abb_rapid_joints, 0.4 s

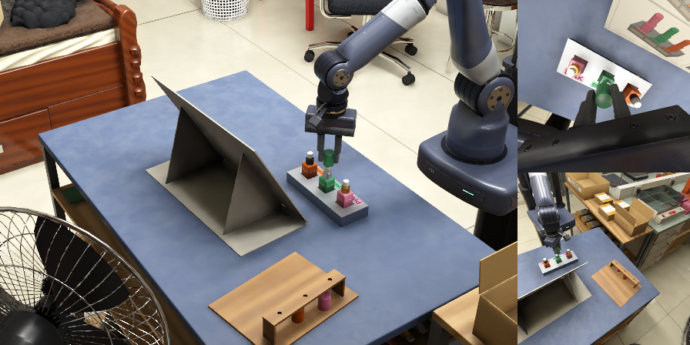R joints 16 28 95 0 57 -56, 455 -113 132, 0 0 -100, 65 -76 0, 25. Torso joints 432. Base. Camera 1508 997 1150, -50 -65 -57, -79 61 -1
MoveAbsJ [16.0,27.8,95.1,-0.2,56.9,-56.3], vmax, fine, tool0;
g_MoveTo 24.7;
Set_torso [432.2];
Set_base [0.0,0.0,0.0];

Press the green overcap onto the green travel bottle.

MoveAbsJ [17.3,27.2,95.5,-0.5,57.2,-57.5], vmax, fine, tool0;
g_MoveTo 1.0;
Set_base [0.0,-0.1,0.0];
